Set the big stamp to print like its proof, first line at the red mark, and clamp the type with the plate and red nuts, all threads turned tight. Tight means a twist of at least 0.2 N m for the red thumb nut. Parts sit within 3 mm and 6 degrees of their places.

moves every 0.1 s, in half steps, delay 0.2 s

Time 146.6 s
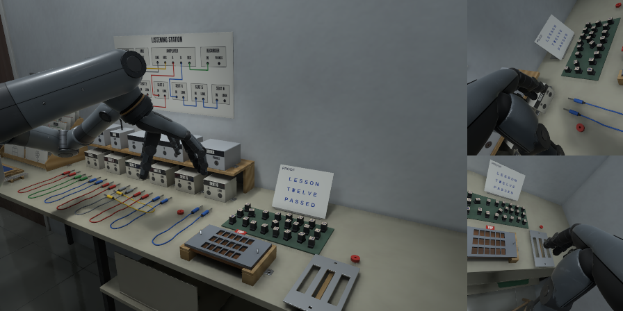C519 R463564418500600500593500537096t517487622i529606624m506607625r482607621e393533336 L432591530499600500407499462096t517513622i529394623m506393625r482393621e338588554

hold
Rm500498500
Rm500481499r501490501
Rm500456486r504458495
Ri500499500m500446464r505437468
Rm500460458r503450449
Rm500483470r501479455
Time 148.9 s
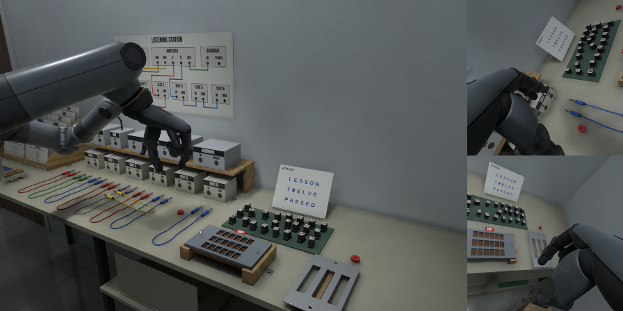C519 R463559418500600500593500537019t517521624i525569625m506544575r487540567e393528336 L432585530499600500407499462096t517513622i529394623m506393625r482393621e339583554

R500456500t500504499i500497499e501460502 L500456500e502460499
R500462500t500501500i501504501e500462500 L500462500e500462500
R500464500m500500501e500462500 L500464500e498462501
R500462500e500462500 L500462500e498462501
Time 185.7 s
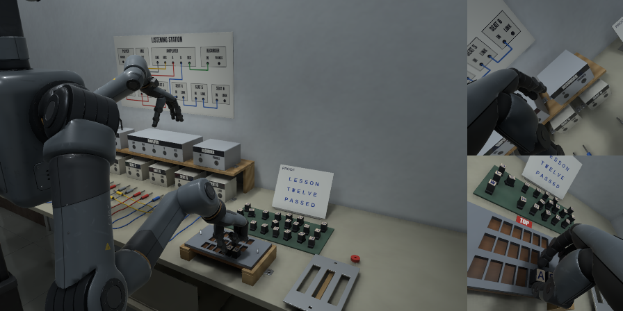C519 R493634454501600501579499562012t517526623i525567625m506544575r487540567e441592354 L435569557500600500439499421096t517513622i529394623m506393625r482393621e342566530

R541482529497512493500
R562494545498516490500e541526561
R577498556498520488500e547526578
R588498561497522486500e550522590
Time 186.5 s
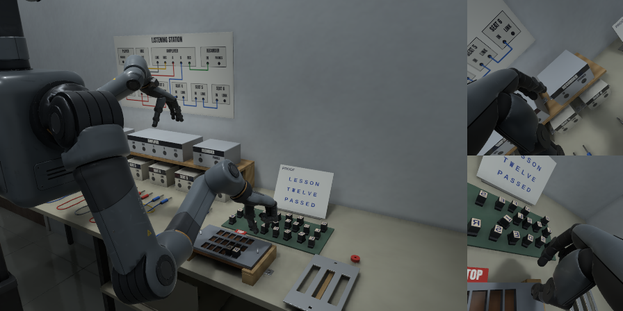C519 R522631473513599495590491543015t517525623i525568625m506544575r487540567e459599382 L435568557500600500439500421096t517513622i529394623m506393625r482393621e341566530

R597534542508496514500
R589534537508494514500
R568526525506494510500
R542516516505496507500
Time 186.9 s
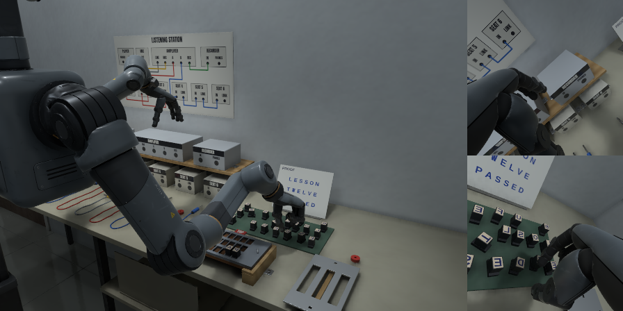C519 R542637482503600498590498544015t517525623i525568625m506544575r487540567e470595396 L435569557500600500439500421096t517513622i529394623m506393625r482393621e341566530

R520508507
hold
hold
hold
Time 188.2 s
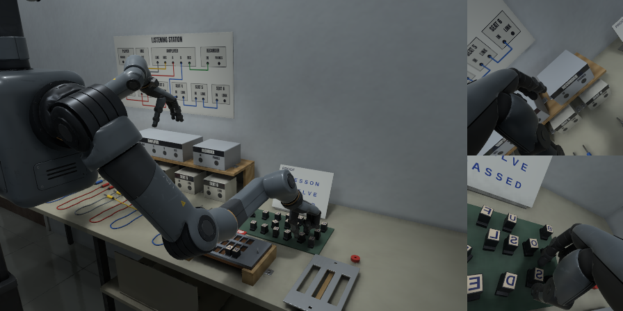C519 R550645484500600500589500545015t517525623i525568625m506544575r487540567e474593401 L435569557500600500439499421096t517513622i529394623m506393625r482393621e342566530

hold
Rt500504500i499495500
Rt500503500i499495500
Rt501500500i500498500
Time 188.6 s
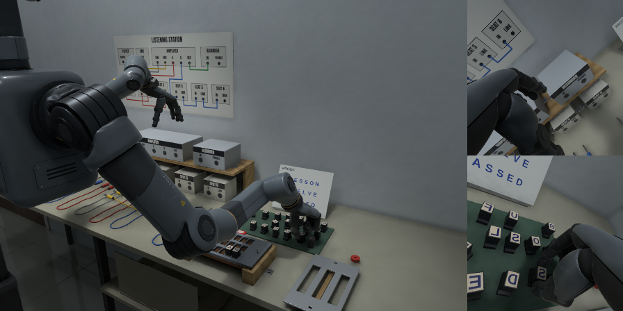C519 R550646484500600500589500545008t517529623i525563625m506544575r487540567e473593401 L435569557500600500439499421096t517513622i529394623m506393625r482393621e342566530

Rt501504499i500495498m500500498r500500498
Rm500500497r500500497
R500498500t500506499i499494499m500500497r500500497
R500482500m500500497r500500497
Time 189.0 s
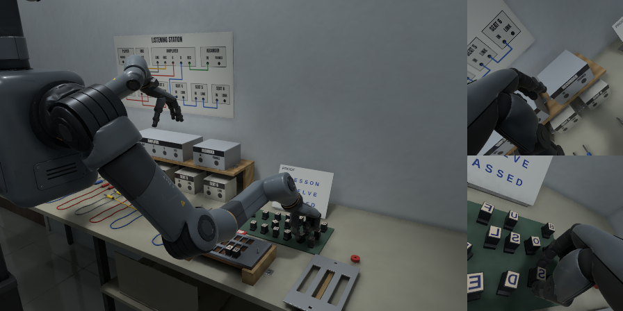C519 R550646484500600500589500545007t517529623i525561625m506544573r487540565e473593401 L435569557500600500439499421096t517513622i529394623m506393625r482393621e342566530

R500462500m500500497r500500497
R492446497m500500497r500500497
R479442491499496498500
R455454477499488496500t502506499i500495498m500500498r500501498e491506448
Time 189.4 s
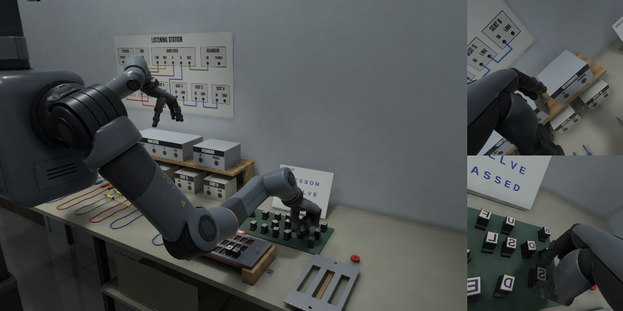C519 R550639484500600500589499545006t516530623i525561626m506544569r487540561e474593400 L435569557500600500439499421096t517513622i529394623m506393625r482393621e342566530

R429468465499480492500
R408474456500476489500
R396476452498476490500
R391480450495480491500
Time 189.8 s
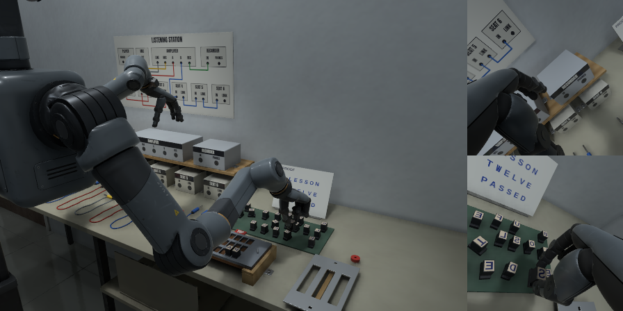C519 R536630477506600501583495556006t517530624i525561625m506544567r487541559e468595386 L435569557499600500439499421096t517513622i529394623m506393625r482393621e342566530

R388486453490486495500
R387496456484494498500
R387502456478500500500e460502464
R389504457477502502500e466502472
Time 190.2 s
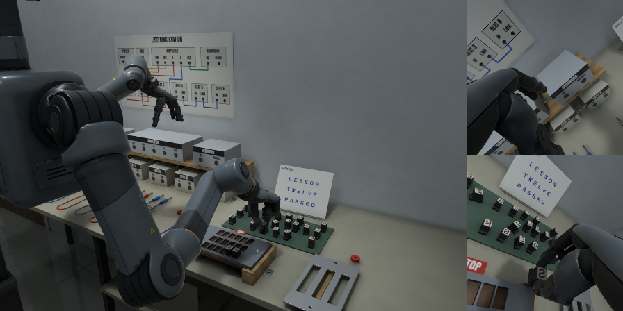C519 R512627467512599495576495565006t517530624i525561625m506544567r487541559e457596371 L435568556500600500439499421096t517513622i529394623m506393625r482393621e342566530

R398504462479504502500e468504482
R423504472483504500500
R450504481487502501500
R477504490
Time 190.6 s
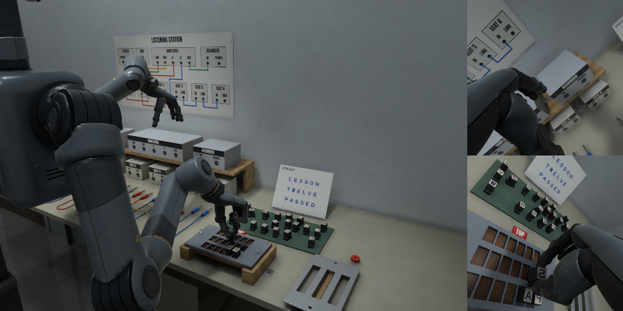C519 R491628459512597480577504563006t517530624i525561625m506544567r487541559e450597366 L435568556500600500439499421096t517513622i529394623m506393625r482393621e342566530

R493502498
hold
hold
R500514500
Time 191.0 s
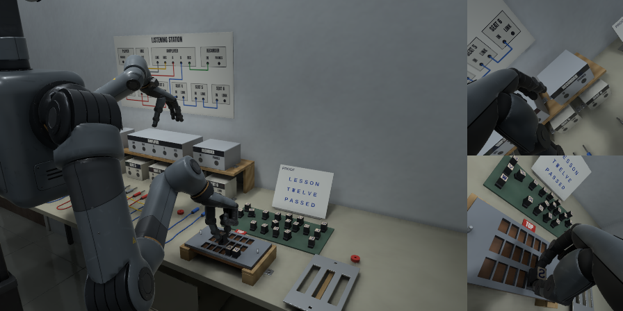C519 R488628457511597478577506563006t517530624i525561625m506544567r487541559e449597366 L435569557500600500439499421096t517513622i529394623m506393625r482393621e342566530

R500528500
R500528500
R500520500
R500514500
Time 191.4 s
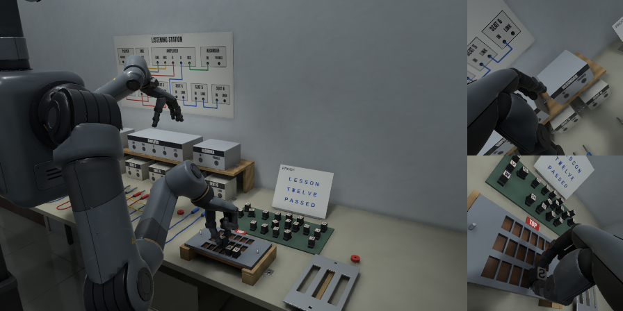C519 R488632457511597477577506563006t517530624i525561625m506544567r487541559e448597365 L435569557500600500439499421096t517513622i529394623m506393625r482393621e342566530

R501508502
R500504504
R498502505503500501500
R501504497515500505500
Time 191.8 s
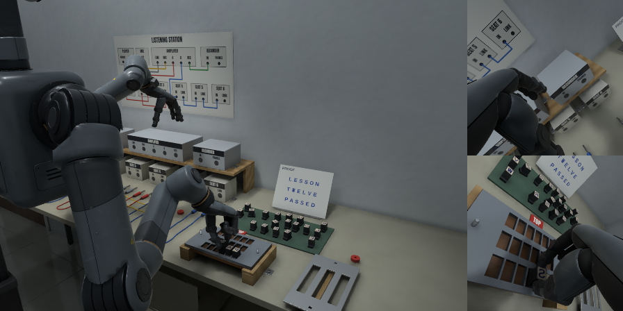C519 R488635458511597478577506563006t517530624i525561625m506544567r487541559e448597365 L435569557500600500439499421096t517513622i529394623m506393625r482393621e342566530

R505508490528500511500
R505510485531500514500
R506512487527500513500
R506508493516500509500
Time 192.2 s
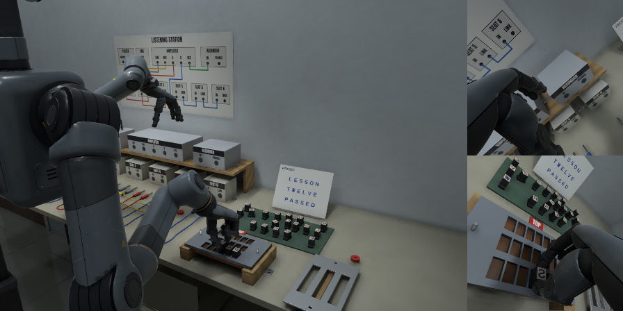C519 R488636457504600493577501564006t516530624i525561625m506544567r487541559e444594358 L435568556500600500439499421096t517513622i529394623m506393625r482393621e342566530

hold
hold
hold
Rt501504499i500496499
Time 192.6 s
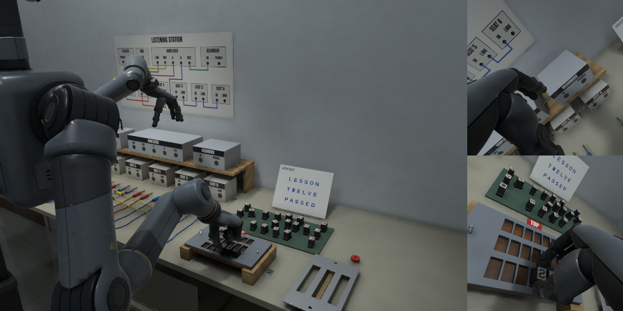C519 R489637456500600500577500564006t517530624i525561625m506544567r487541559e442593355 L435569557500600500439499421096t517513622i529394623m506393625r482393621e342566530

R499500498t500501500i500499500
Rt500499500i500501500
Rt500499500i500501500
Rt500498500i500502500
Rt500497500i500502500
Ri500502500
Rt500499500i500502500m500500503r500499503
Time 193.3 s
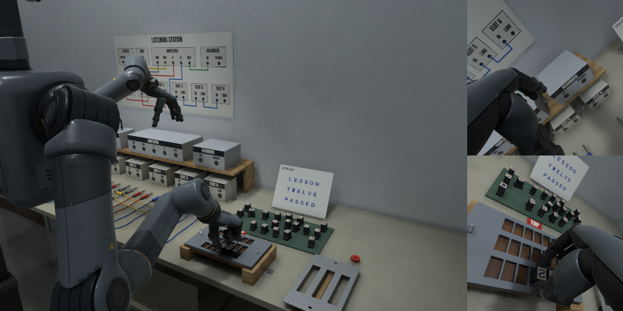C519 R489637456500600500577500564010t516528624i525564625m506544567r487541559e442592355 L435569557500600500439499421096t517513622i529394623m506393625r482393621e342566530

Rt500501500m500500505r500499505
Rm500500506r500499505
Rr500500504
hold
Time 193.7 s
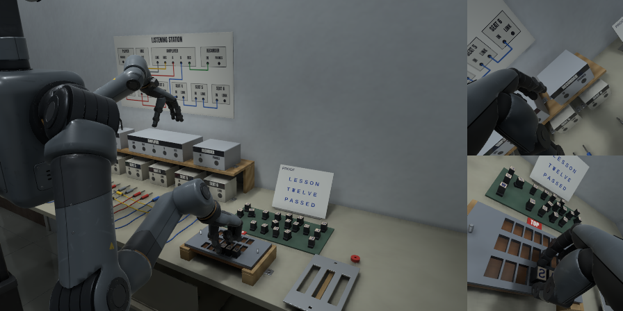C519 R489637456500600500577500564012t516526624i525566625m506544571r487540563e442592355 L435569557500600500439499421096t517513622i529394623m506393625r482393621e342566530

R500496500m500500501
R500484500m500500501r500500501
R500472500t500499500i500501500
R507468506499502498500t500498500i500502500
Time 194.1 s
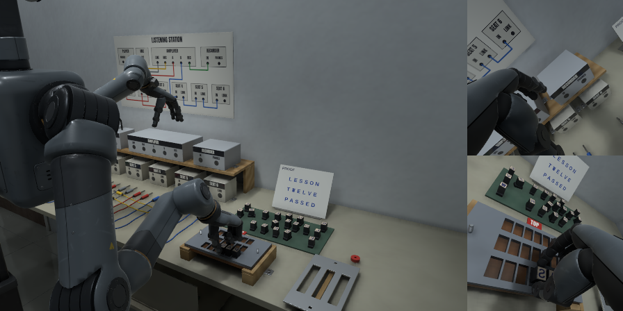C519 R489636456500600500577500564011t516527624i525566625m506544574r487540566e442592355 L435569557500600500439499421096t517513622i529394623m506393625r482393621e342566530

R517470515497504499500
R534480534499506496500
R551492549498510494500e543522561
R567498564496514491500e552522579
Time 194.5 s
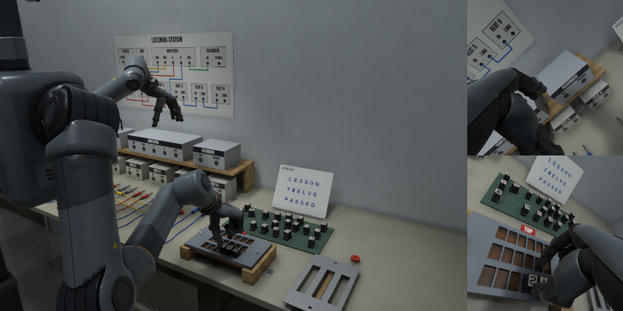C519 R491630458501600499578499562014t516525624i525568625m506544575r487540567e446595360 L435568556500600500439500421096t517513622i529394623m506393625r482393621e342566530

R577500573496514489500
R581500576496514491500
R582500574497514493500
R585508570
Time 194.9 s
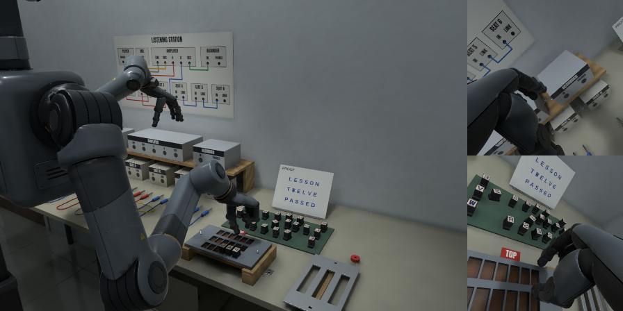C519 R507630472507600496584496554014t516525624i525568625m506544575r487540567e457599379 L435569557500600500439499421096t517513622i529394623m506393625r482393621e342566530

R590516568
R591526564504496505500
R591530557505490509500
R587532552506488510500e550468558
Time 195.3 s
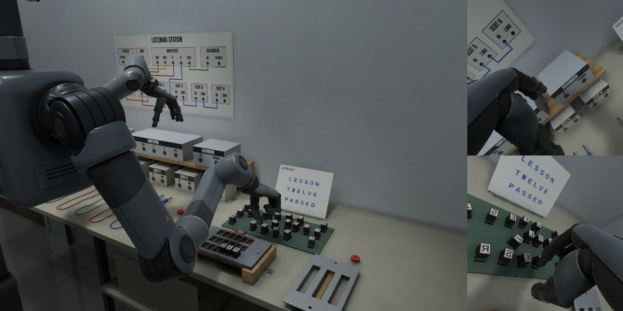C519 R526632488509599495586495550014t516525624i525568625m506544575r487540567e468596397 L435569557500600500439500421096t517513622i529394623m506393625r482393621e341566530

R580530546505490509500e545464556
R560522535505492507500
R536514522
R516508509503498501500
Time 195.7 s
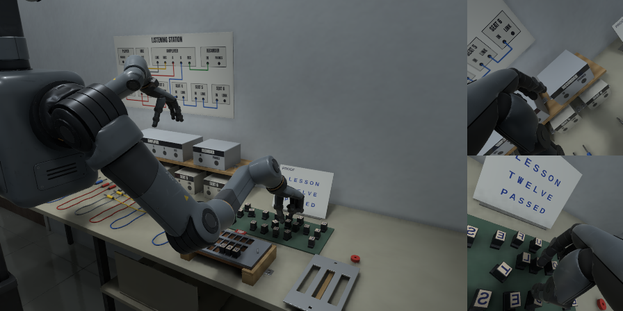C519 R543638498501600498583500556014t516525624i525568625m506544575r487540567e477589409 L435568557500600500439500421096t517513622i529394623m506393625r482393621e341565530

hold
R501498497502500499500
hold
R500502500
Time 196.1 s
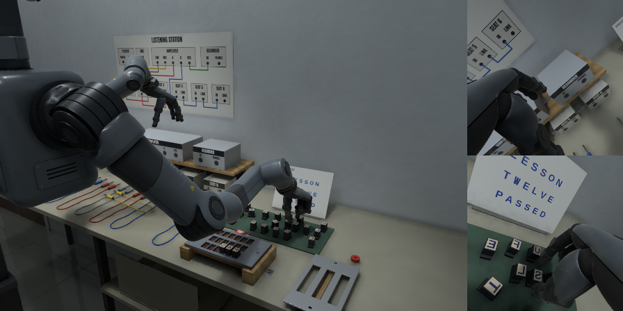C519 R547640500500600499582501557014t516525624i525568625m506544575r487540567e478588411 L435569557500600500439499421096t517513622i529394623m506393625r482393621e341566530

R504506500
R507512502
R509518501
R507522502500502500500
